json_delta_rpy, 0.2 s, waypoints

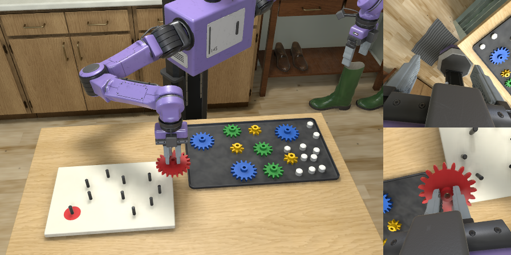R 411 -496 987, 11 -8 -99, -62 -79 -1, 22. L 556 211 1125, 0 0 -100, 0 -100 0, 94. Base. Camera 1094 -1007 1912, -55 48 -68, 66 75 -1

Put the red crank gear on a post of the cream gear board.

{"right": {"position": {"x": -21.9, "y": -69.7, "z": -0.5}, "rotation": {"roll": -0.4, "pitch": 0.3, "yaw": 4.7}, "grip": 0.00}, "left": {"position": {"x": -0.2, "y": 0.4, "z": -0.1}}}
